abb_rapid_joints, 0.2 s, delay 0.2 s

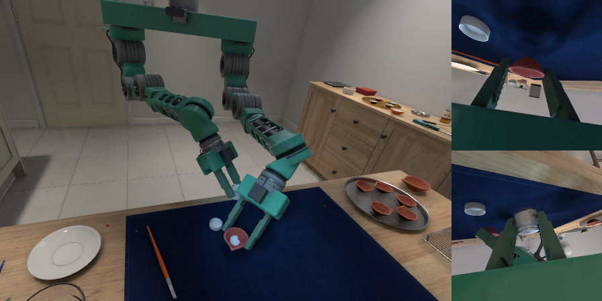R joints -34 32 61 7 35 -72 -2, 615 237 52, 40 53 -75, -80 60 0, 34. L joints 10 38 47 15 62 -86 -31, 757 227 39, 52 -49 -70, 69 73 0, 55. Torso joints 57. Base. Camera 1109 143 464, -87 8 -49, 3 99 12
T_ROB_R: MoveAbsJ [-33.5,32.4,61.5,6.5,34.7,-71.9,-2.1], vmax, fine, tool0;
T_ROB_R: g_MoveTo 34.0;
T_ROB_L: MoveAbsJ [9.9,37.8,46.6,15.1,61.9,-85.6,-31.1], vmax, fine, tool0;
T_ROB_L: g_MoveTo 54.8;
Set_torso [57.1];
Set_base [0.0,0.0,0.0];

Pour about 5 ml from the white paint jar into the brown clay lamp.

T_ROB_R: MoveAbsJ [-29.8,38.3,61.7,5.0,46.0,-82.2,-9.8], vmax, fine, tool0;
T_ROB_R: g_MoveTo 28.0;
T_ROB_L: MoveAbsJ [11.7,50.1,39.2,9.7,73.2,-98.9,-39.2], vmax, fine, tool0;
T_ROB_L: g_MoveTo 50.0;
